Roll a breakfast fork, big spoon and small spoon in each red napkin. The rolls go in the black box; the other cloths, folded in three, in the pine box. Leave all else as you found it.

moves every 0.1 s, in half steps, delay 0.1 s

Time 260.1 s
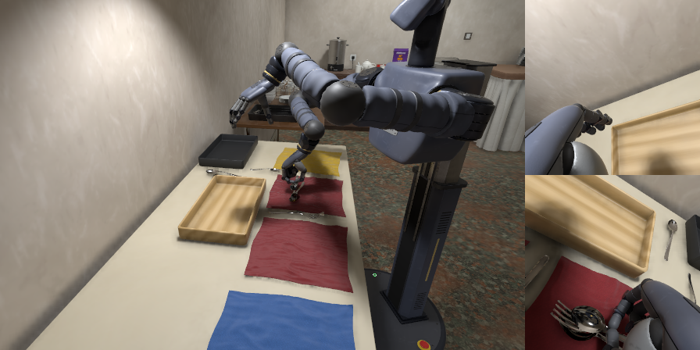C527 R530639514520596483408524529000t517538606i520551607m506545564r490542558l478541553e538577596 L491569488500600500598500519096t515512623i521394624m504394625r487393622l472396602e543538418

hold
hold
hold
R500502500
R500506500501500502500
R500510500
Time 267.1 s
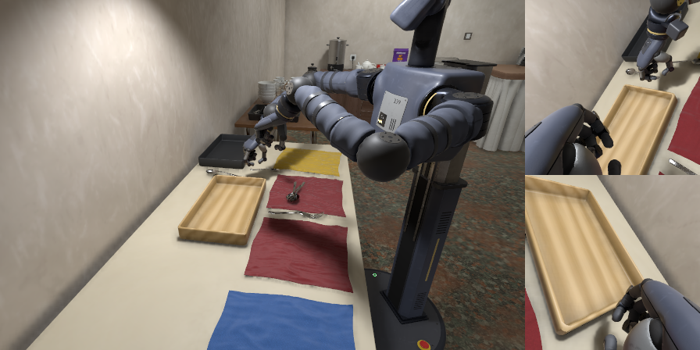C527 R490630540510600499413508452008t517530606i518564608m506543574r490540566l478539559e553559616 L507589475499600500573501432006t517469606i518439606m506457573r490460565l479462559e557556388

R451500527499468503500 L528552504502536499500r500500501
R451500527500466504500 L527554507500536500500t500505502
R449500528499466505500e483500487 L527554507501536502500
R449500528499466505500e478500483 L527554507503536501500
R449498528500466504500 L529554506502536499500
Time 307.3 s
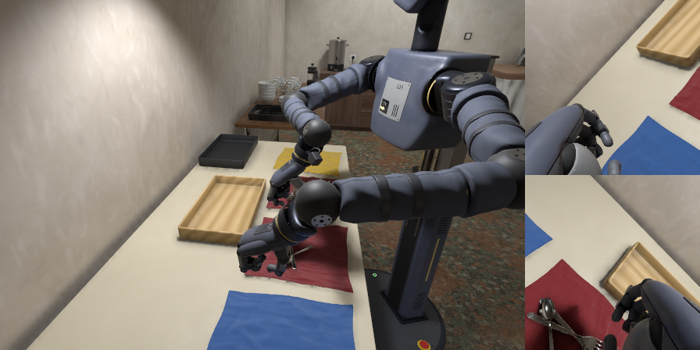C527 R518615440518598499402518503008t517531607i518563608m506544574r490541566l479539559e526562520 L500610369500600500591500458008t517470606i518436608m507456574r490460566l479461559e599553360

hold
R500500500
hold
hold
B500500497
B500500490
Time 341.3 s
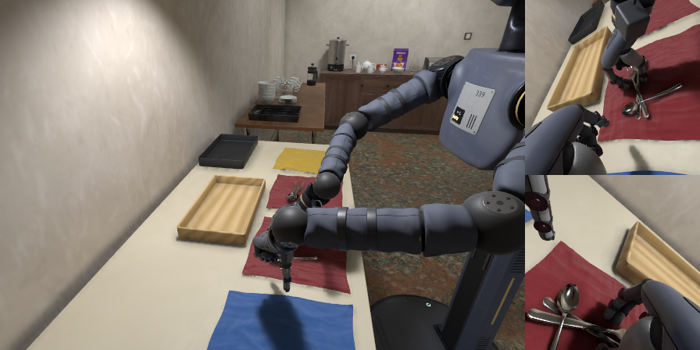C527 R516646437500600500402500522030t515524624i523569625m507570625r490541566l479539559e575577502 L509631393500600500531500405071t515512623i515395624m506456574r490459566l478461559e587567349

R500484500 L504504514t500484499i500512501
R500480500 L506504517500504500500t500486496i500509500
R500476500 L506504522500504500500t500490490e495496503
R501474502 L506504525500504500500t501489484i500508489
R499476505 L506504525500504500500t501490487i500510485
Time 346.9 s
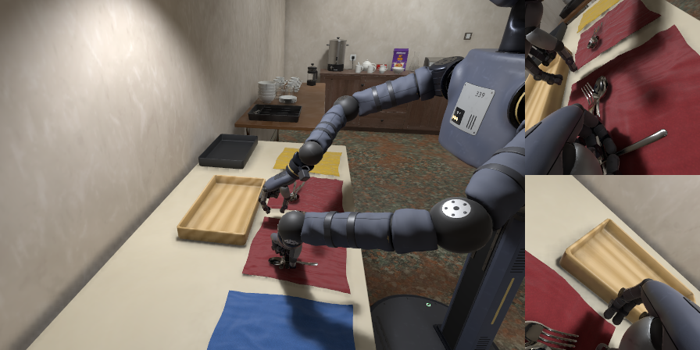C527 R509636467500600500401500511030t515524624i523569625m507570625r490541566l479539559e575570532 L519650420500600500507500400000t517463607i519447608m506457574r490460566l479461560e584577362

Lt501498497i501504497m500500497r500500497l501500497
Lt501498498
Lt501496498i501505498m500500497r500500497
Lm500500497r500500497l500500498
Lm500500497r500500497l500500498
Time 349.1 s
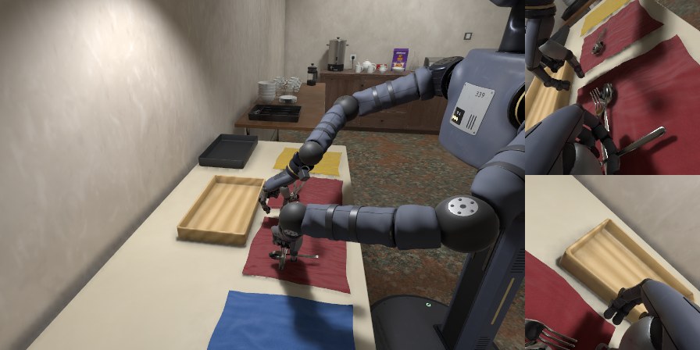C527 R509636467500600500401500511030t515524624i523569625m507570625r490541566l479539559e575570532 L520644420500600500507500400000t518464607i519448608m506455564r490458557l478459552e584575359

hold
hold
L501498502500496500500
L501498502500490500500
L501498502500482500500
L500498504500474500500
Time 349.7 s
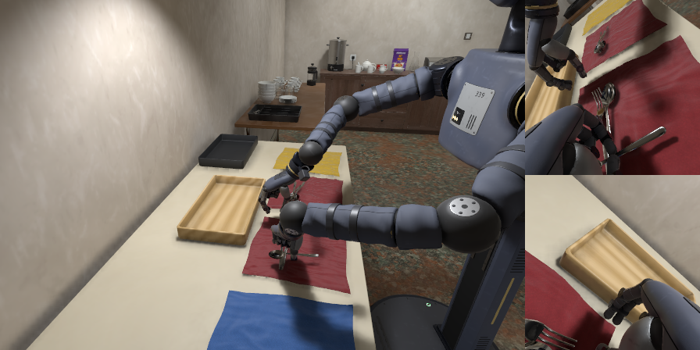C527 R509636467500600500401500511030t515524624i523569625m507570625r490541566l479539559e575570532 L520644420500600500511500401000t518464607i519448608m506455564r490458557l478459552e585574358

L500498504500468500500e511492479
L500498504500466500500
L499498503501466502500
L500498504501466502500
L500498504500466500500
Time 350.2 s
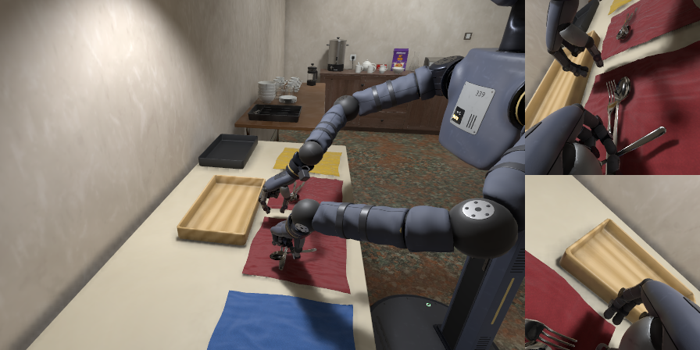C527 R509636467500600500401500511030t515524624i523569625m507570625r490541566l479539559e575570532 L519643421500600500538500407000t518464607i519448608m506455564r490458557l478459552e587573353

L500496507500466500500e500486488
L501500506500466500500
L501500506500466500500
L500502507500466500500
L500502507500466500500
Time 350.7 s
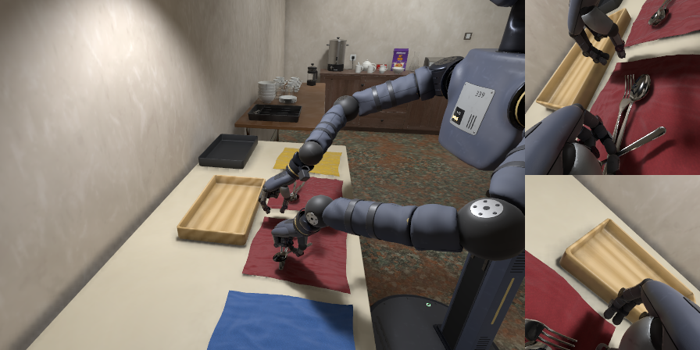C527 R509636467500600500401500511030t515524624i523569625m507570625r490541566l479539559e575570532 L519643422500600500564500423000t518464607i519448608m506455564r490458557l478459552e588571350

L501502509500466500500
L501502509500464500500
L500502507500464500500
L500502507500466500500
L500502507500468500500
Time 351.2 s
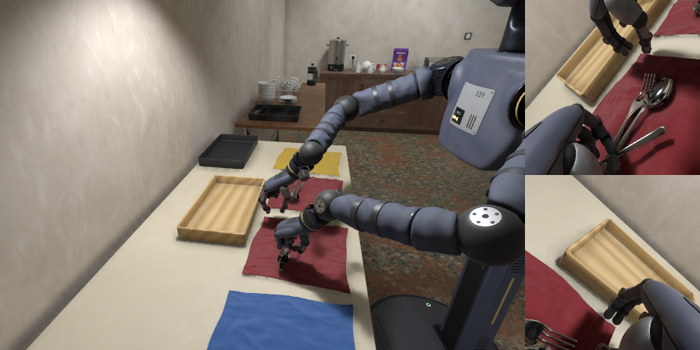C527 R509636467500600500401500511030t515524624i523569625m507570625r490541566l479539559e575570532 L519644424500600500585500447000t518464607i519448608m506455564r490458557l478459552e590575352

L500502504500470500500
L500500504501478502500
L500502504500486500500e497502507
L499500503500492500500
hold
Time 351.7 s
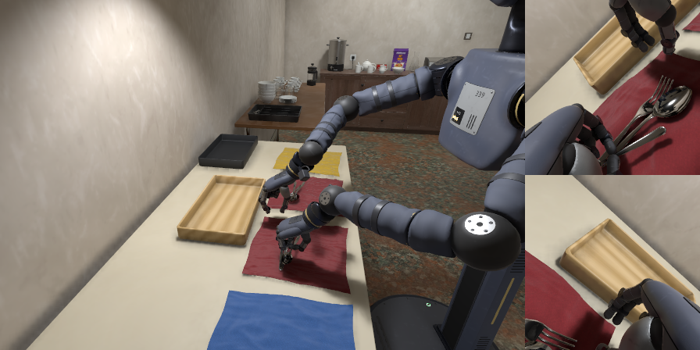C527 R509636467500600500401500511030t515524624i523569625m507570625r490541566l479539559e575570532 L519644426500600500595500468000t518464607i519448608m506455564r490458557l478459552e591579354

hold
hold
L502502499
L502504499500496500500
L501508497501492502500
L502510499500490504500
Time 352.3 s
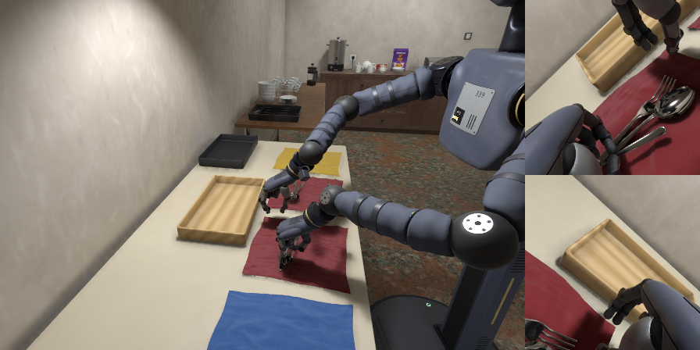C527 R509636467500600500401500511030t515524624i523569625m507570625r490541566l479539559e575570532 L519645425500600500596500471000t518464607i519448608m506455564r490458557l478459552e591579355

L502512499500488504500
L502512499502488503500
L499508498501490502500
L501506497
L500502500498498501500
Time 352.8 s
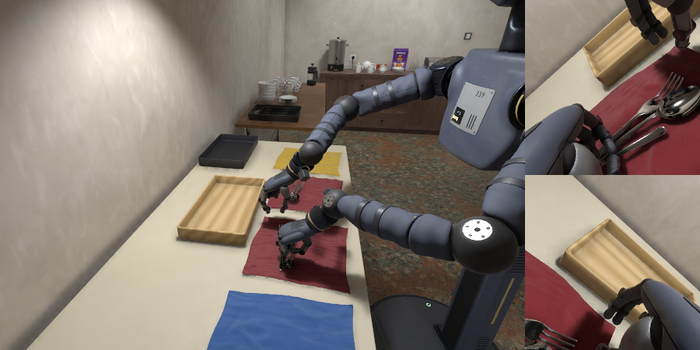C527 R509636467500600500401500511030t515524624i523569625m507570625r490541566l479539559e575570532 L519648425497600501598503480000t518464607i519448608m506455564r490458557l478459552e592583356

hold
L501500502500500500500
hold
Lt500496498i500502499
Lt500499499i500501499
Lt500501500i500499500
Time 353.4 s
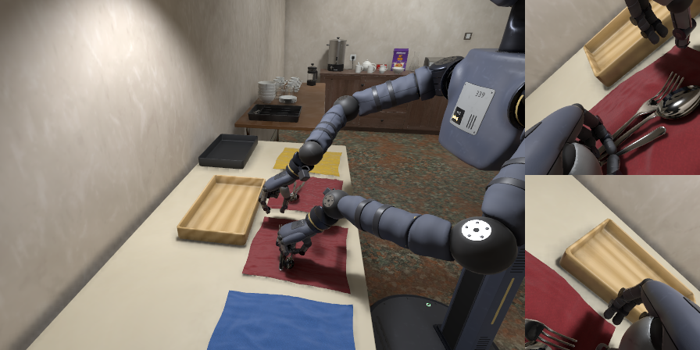C527 R509636467500600500401500511030t515524624i523569625m507570625r490541566l479539559e575570532 L520648425497600501598503481000t518464607i519448608m506455564r490458557l478459552e592583356

Lt500503500i500498500
Lt500504500i500496500
Lt500506500i499493500m500500501r500500501l500500501
Lt500503500i499492500m500501505r500501504l500500503
Lt500501500m500500506l501502505
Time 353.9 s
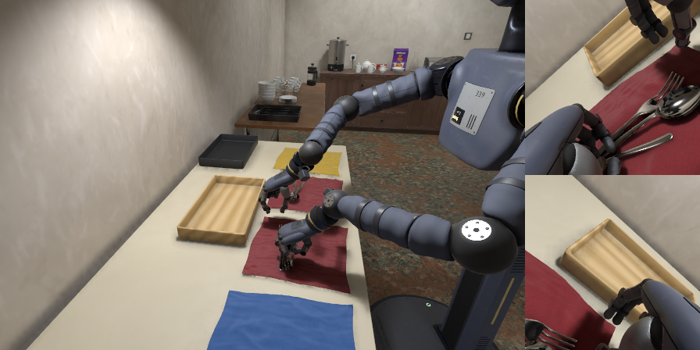C527 R509636467500600500401500511030t515524624i523569625m507570625r490541566l479539559e575570532 L520648425497600501598503481003t517468606i519444608m506455564r490458557l478459552e592583356

Lt500499500m500500506r500500504l500501503
Lt500499500m500500505r500499503l500501502
Lt500499500m500501504r500500502l500500502
Lm500500502r500500502
Lm500500502
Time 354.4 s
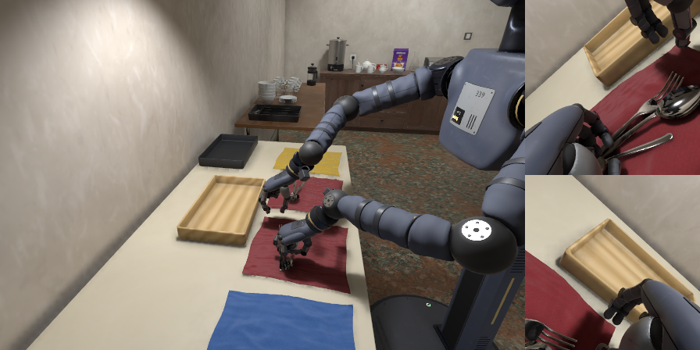C527 R509636467500600500401500511030t515524624i523569625m507570625r490541566l479539559e575570532 L519648425497600501598503481006t517468606i518438608m506457573r490458563l478460557e592583356

Lr500500502l501500501
L500498500r500501501
L500494500r500501501
L500486500r500501501l500501501
L502482499
L502478499
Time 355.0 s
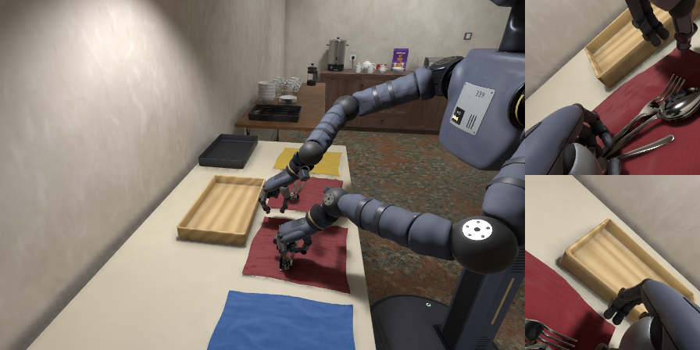C527 R509636467500600500401500511030t515524624i523569625m507570625r490541566l479539559e575570532 L519646425497600501598503481005t517468606i518438608m506457574r490459566l479461559e592583356

L499478498
L496478498
L493476492
L486474485499502498500
L479476477500504496500
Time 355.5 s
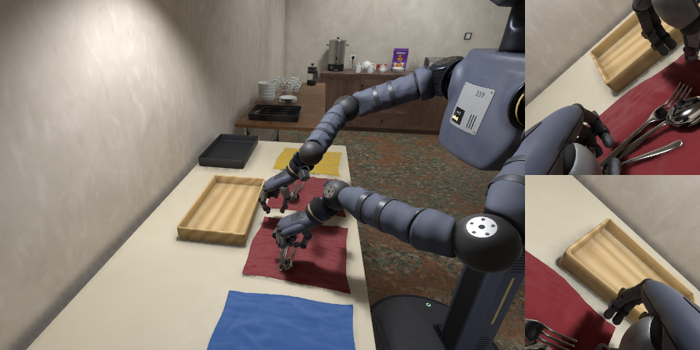C527 R509636467500600500401500511030t515524624i523569625m507570625r490541566l479539559e575570532 L518640424497600501598503481005t517468606i518438608m506457574r490460566l478461559e592580354

L478478476500504496500
L478478476
L484484482499502498500
L488490488
L495494496
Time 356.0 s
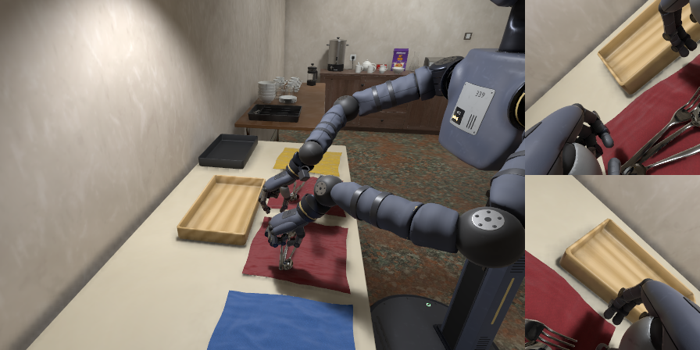C527 R509636467500600500401500511030t515524624i523569625m507570625r490541566l479539559e575570532 L513635418499600500598500478005t517468606i518438608m506457574r490460566l478461559e590576352

hold
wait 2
Lt500501501i499499502
Lt501507509i499490511m499499510
Lt501521517i498475517m498488532
Lt500536516i505463514m498461547
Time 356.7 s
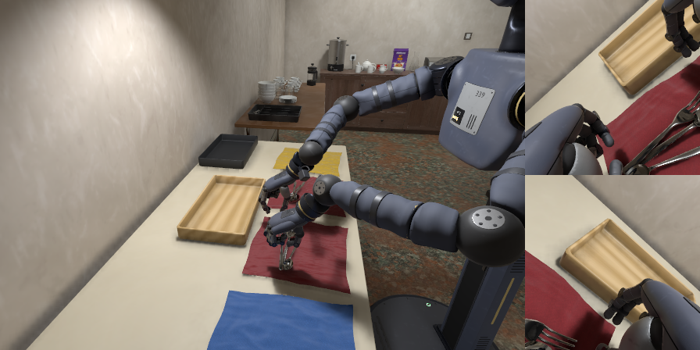C527 R509636467500600500401500511030t515524624i523569625m507570625r490541566l479539559e575570532 L513635418499600500598500478013t518472612i517432616m506457581r490460566l478461559e590575352

Lt500534508i506468505m499441538
Lt497524500m502456519
Li503494499m502475502
Lm502489499
hold
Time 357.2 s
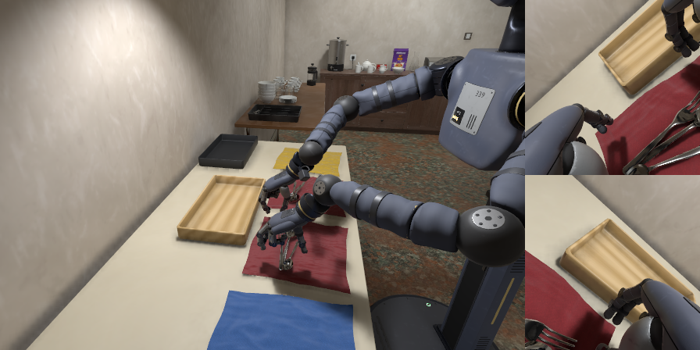C527 R509636467500600500401500511030t515524624i523569625m507570625r490541566l479539559e575570532 L513635418499600500598500478096t516511623i523395625m506399626r490460566l478461559e590575352

L497500499t499492501i501509501m500510500
L495502499t499485501i500516501m500512500
R498500501 L489502497t500485501i500515501m500512500
R497502502 L482502497500502500500t500488500i500512500m500512500
R495504503501500502500 L476502496t500488500i500512500m500512500
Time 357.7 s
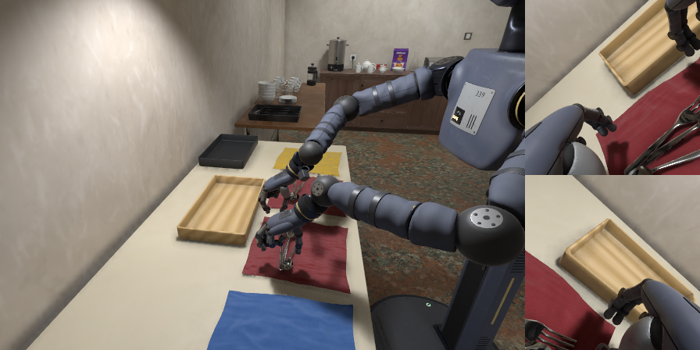C527 R509636467500600500401500511030t515524624i523569625m507570625r490541566l479539559e575570532 L511635417500600500597500478073t515497625i524410625m506408625r490460566l478461559e590575352

R495504503 L475504494t500487500i500511500m500512500e489492509
R493504504 L474504495t500488500i500512500m500512500
R493504504499500503500 L474504495t500490500i500510500m500512500
R495504503 L476506496501500502500t500492500i500505500m500505500
R495502503 L474504495t500498500i500504500m500505500
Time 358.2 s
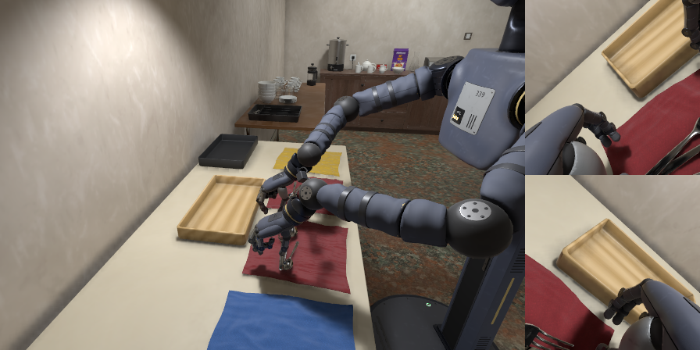C527 R507637468498600500401498511030t515524624i523569625m507570625r490541566l479539559e575570532 L505636416500600500597500477038t515480625i524428626m506427625r490460566l478461559e587574355

R495502503 L474504495t500497500i500502500m500502500
R495504503 L474504495t500494499i500505499m500505499r500500499
R493506504501500502500 L475504494500502500500t500498500i500501500m500501500r500500501
R495504503 L475504494i500499500
R498506501 L475506494r500500501
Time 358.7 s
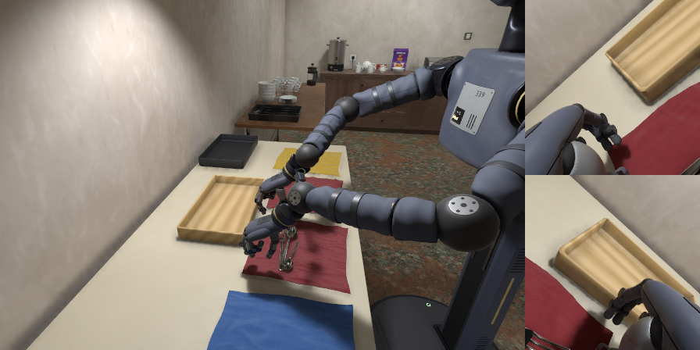C527 R506638469498600501401498511030t515524624i523569625m507570625r490541566l479539559e575571532 L498637415499600500597501476028t515475624i524432625m506431625r490460566l478461559e584574359

R498508501 L479506496499500503500m500499500
R498510501 L484508496
R500512500 L490510499
R502512499 L496512500
R500512500 L500514500
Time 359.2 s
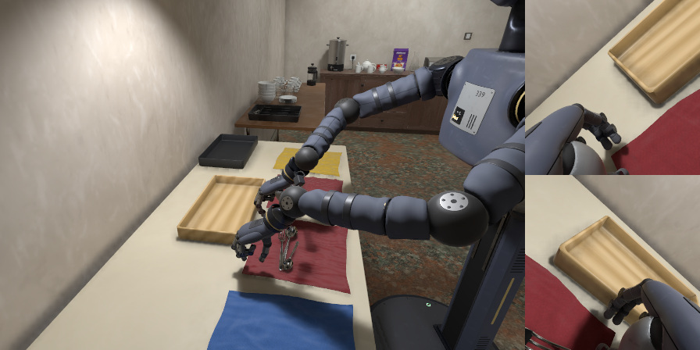C527 R505641469498600501401498511030t515524624i523569625m507570625r490541566l479539559e575572531 L493640414498600500597502476031t515476625i524430625m506430625r490460567l478461559e582574363

R500512500 L502514499
R500512500 L502514499
R500510500 L500512500
R500510500 L500512500
R500512500 L500512500
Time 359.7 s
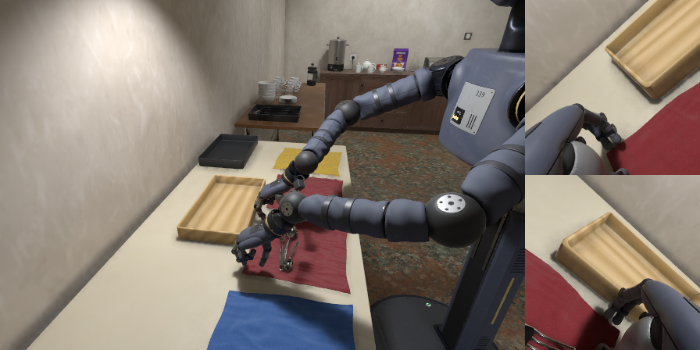C527 R505644469498600501401497511030t515524624i523569625m507570625r490541566l479539559e576573530 L493643414498600500597502476031t515476625i524430625m506430625r490460567l478461559e583576364

R500512500 L500514500
R500512500 L500514500
R500510500 L500512500
R500508500 L500510500
R500506500 L500508500
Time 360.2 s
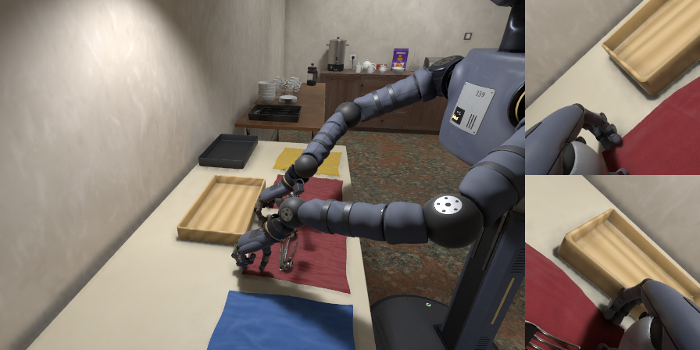C527 R505647469498600500401498511030t515524624i523569625m507570625r490541566l479539559e576575529 L493647414498600500597502476031t515476625i524430625m506430625r490460567l478461559e583577365

hold
L500502500
R500500500m499501500
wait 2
R500502500 L500502500
R502504499 L500504500
Rm501500500
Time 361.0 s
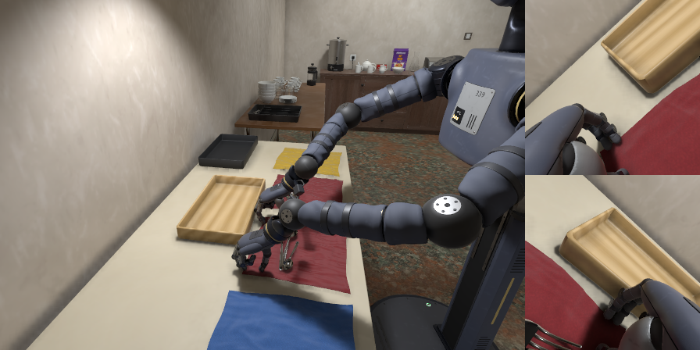C527 R505648469497600500401497511031t515524624i523569625m506570625r490541566l479539559e576575529 L493648414498600500597502476031t515476625i524430625m506430625r490460567l478461559e583578366

hold
R500504500
Rt500499501
Rt500502501i500497501m500495500 Lt500495500i500504500m500504500
R503504501t500503501 L503504501i500505500m500505500
R504504500t500505500i500495500m500495500 L504504500t500494500i500505500m500505500
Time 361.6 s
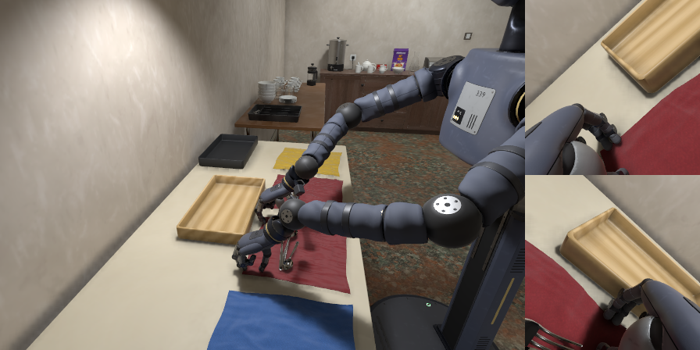C527 R506648468498600500401498511027t515526625i524568626m507568626r490541566l479539559e576575529 L493648414498600500597502476028t515474625i524432625m506432625r490460567l478461559e583578366

R504504500t500506500i500493500m500494500 L506504499t500495500i500505500m500505500
R504504500t501505500i500493500m500495500 Lt501495500i500505500m500505500
R505504501t501505500i500494500m500494500 L503504498t501495500i500505500m500505500
R505504501t501505500i500493500m500494500 L506504499t501495500i500505500m500505500
R504504500t500505500i500493500m500494500 L506506499t500494500i500505500m500505500
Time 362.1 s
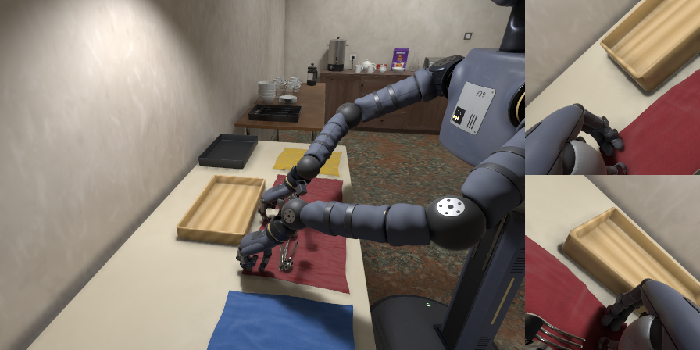C527 R507648468498600500401497511011t515533625i524559626m507560626r490541566l479539559e577576529 L495648413498600500597502476013t515468625i524440625m506440625r490460567l478461559e583578365

R506504499t500505500i500493500m500494500 L504504500t500495500i500505500m500505500
R506504499t500506500i500493499m500494500 L504504500t500494500i500506500m500505500e500496493
R504504500t500505500i500493498m500494500e499498503 L504506500t500494500i500506500m500505500
R504504500t501506500m500494500e499494503 L504506500t501494500i500506500m500505500
R504504500t501507499 L505506497t501492500i500506499m500505500
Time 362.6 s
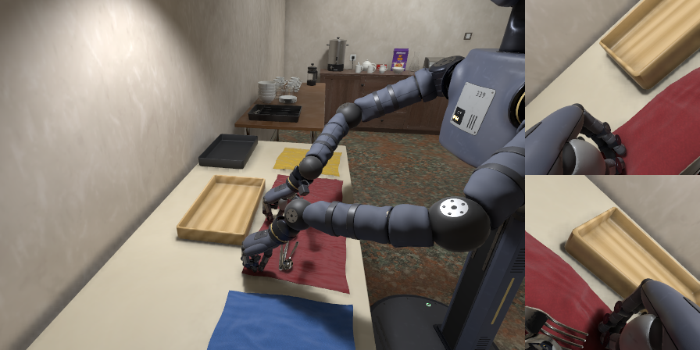C527 R509648468497600500401497511000t514540625i524549625m507551626r490541566l479539559e577576530 L496648413498600500597502476000t514461625i524448626m506447626r490460567l478461559e584578363

Rm499497499 L503506498t501493499m500505499
Rt501509497i498498499m499495497 Lt501492497i499505498m499504498r500500499
Rt502521491i496491496m498489494r500500497l500500498 Lt503476491i496512495m498512494r500500497l501499498
Rt504533483i494485493m498483490 Lt505464483i493517492m497518490
Rt504535480i494482492m497482489r500500497l501500497 Lt505460479i493518491m499519488r500500497l501499497
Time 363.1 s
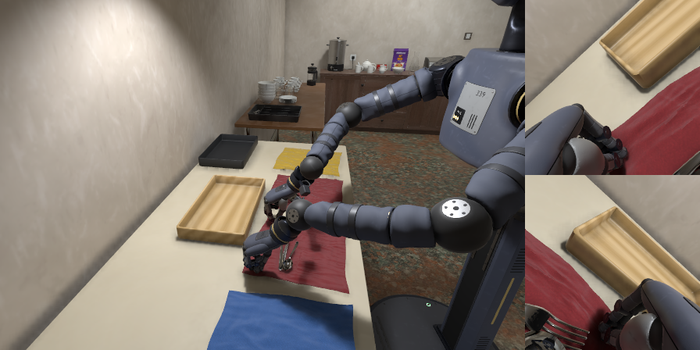C527 R509648468497600500401497511000t516544624i524550625m507547625r490541565l479539558e577575530 L497648413498600500597502476000t514454625i525453625m503452625r490460565l479461558e584578362

Rr500500497 Lt505467482i492516492m500514491r500500497
Ri492484492r500500497l501501498 Lt504468482m498514491r500500497l500500498
Rt504527484m499493495r500500497l500500498 Li493517491m498514491r500500497l500500498
Rm499493495r500500497l500500498 Lr500500497l500500498
Ri494484492l500500498 Ll500499498
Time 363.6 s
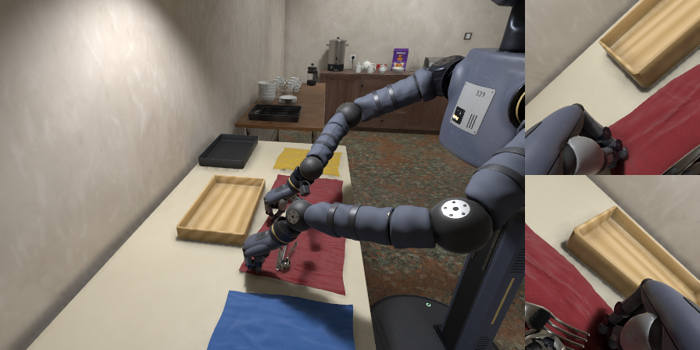C527 R509648468497600500401497511000t515551621i524547625m505538620r490540561l479540555e577575530 L497648413498600500597502476000t516449623i525452625m506456624r490460561l479460555e584578362

Rr500501497l500501498 Lr500499497l500499498
Rl500501498 Ll500499498
Lr500499498l500499498
Rr499501498l500501499 Lr500499498
Rl500501499 Lm499508495
Rr499501499 Lr500499499
Rr500501499 Lr500499499
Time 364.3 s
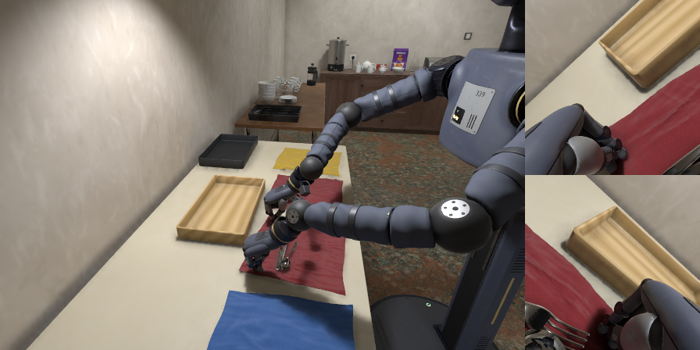C527 R509648468497600500401497511000t515551621i524548625m505538620r490542556l478542551e577575530 L497648413498600500597502476000t515447623i524452625m505461620r490458556l478458551e584578362

hold
hold
Rr500501500
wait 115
R500498500 L499500498
R500496500 L499496498
R500490500 L500492500
R500486500 L500486500
R500484500 L500482500
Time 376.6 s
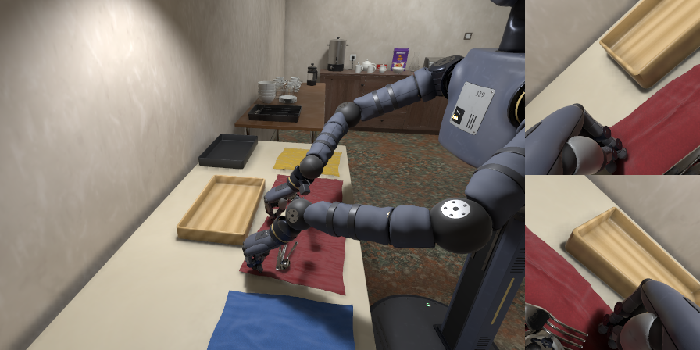C527 R509647468498600501401497511000t515552621i524548625m505538620r490543556l478542551e577575531 L497647413498600500597502476000t515447623i524452625m505461620r490457556l478458551e584577362

R500484500 L500480500
R500484500t500492503i500503500m501512505r500498504l501499503 L501482502
R500484500t499491503i501503501m500512506r500498506l501498505 L500486500t500510502i500497501m501488505r500501504l501501503
R500488500t499494501r500498507l501498506 L500490500t499510501i501497501m501488504r500502506l501502505
R500492500i500499500 L500492500m500488505r500502507l501502506
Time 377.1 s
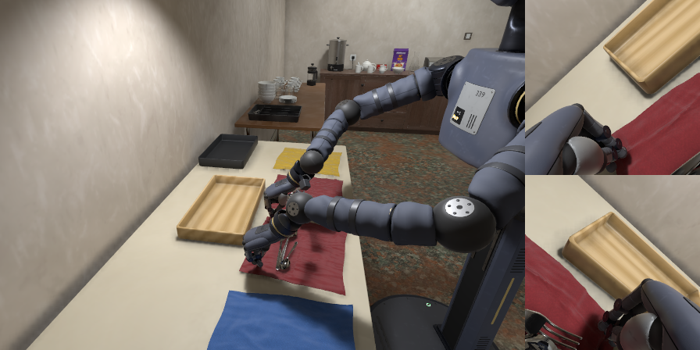C527 R509643468498600500401497511000t516550622i525552626m505540620r490541560l479540555e576573532 L497643413498600500597502476000t515448623i525450625m505460620r490458558l478459553e584576360

Rm499509505 Lt498507501m500490505r500501505
Rt497495500 Lt498505501i500501500m499491505
Rt497495501i500499500 Lt498504500i501500500r499500500l500500499
Rt497496500m499509505r500500499l500500499 Lt497505500r500499498
Rr500500498
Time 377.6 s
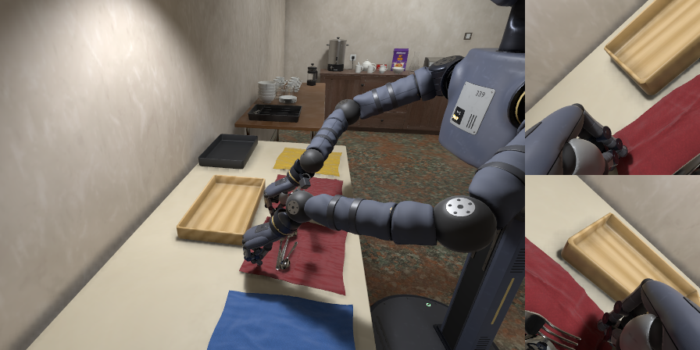C527 R509642468498600500401498511000t516549621i526551626m505540620r490541564l479539557e576573532 L497642413498600500597502476000t515449621i526451625m505459619r490460563l479460557e584575360

R500498500l500501498 Lm499491506l500500499
R500494500m498509506 L497496499500502500500i501498501m498491506r500500499
R502490499500504500500t496496501i501501500r500501499 L495492499500504500500
R504482500500508500500 L489486497500508500500t496505501
R504478500500508500500 L486484499500508500500m498490506l501499499
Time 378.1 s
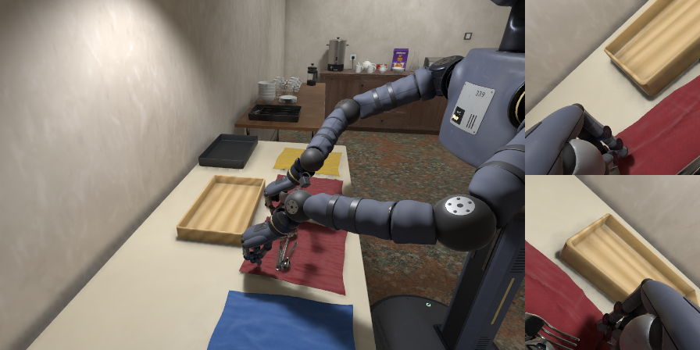C527 R509641468498600501401498513000t516549620i526550626m505539620r490541561l479540555e576573532 L496641413498600500597502474000t515450620i526451625m505460619r490459561l478460556e584575360

R503480501499508498500t496495500 L486486499500508500500i501498500
R503486501i501503501 L491490501t496505501
R502494499500502500500
R502498499t495496501 Li501499501m497490506
L500500500500502500500
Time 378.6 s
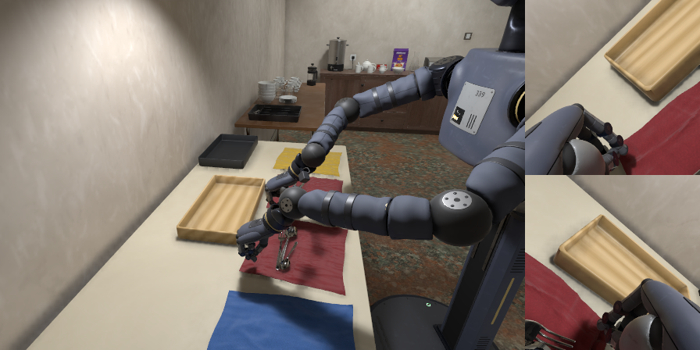C527 R510637468498600500402498517000t516548619i527552626m505539620r490542561l479540555e576572532 L493638413498600500595502470000t516449619i527449625m505459619r490459561l479460555e582573361

Rt495495501m497510506
Rr500500499 Lt496505501m499495503
Rt496498499i501501500m497507505
Rt496492502i502509502m498509505r500499500 Li499501500
Rt496478505i503523503m499517506r500496512l502497504 Li498502499
